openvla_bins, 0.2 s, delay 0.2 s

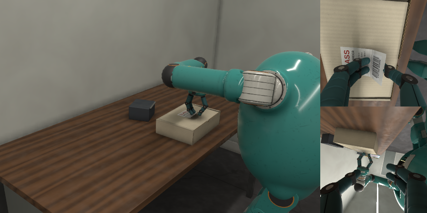R 405 -72 1692, -69 48 -55, 73 49 -48, 57, tips 0 -38 145, 12 37 146, -12 37 147. L 174 26 1558, -3 93 36, 82 23 -52, 20, tips 0 21 145, 12 -16 146, -12 -16 146. Base. Camera 704, 3 -93 -38

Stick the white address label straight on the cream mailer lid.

128 128 128 128 128 128 117 128 128 128 128 128 128 128 128 128 127 129 129 119 132 116 71 128 128 128 128 127 128 128 128 128 128 128 128
